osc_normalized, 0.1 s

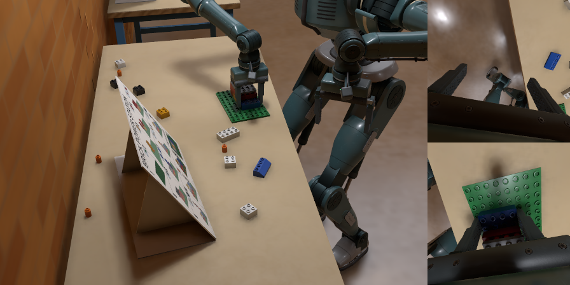R 313 -70 30, 1 1 -100, 94 -33 0, 62. L 370 379 199, 0 1 -100, 51 -86 -1, 110. Base. Camera 1271 1176 977, -45 -69 -58, -82 57 -4

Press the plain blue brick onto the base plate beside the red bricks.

[0.000, 0.000, -0.024, 0.000, 0.000, 0.000, 0.02, 0.000, 0.000, 0.000, 0.000, 0.000, 0.000, -1.00, 0.000, 0.000, 0.000]
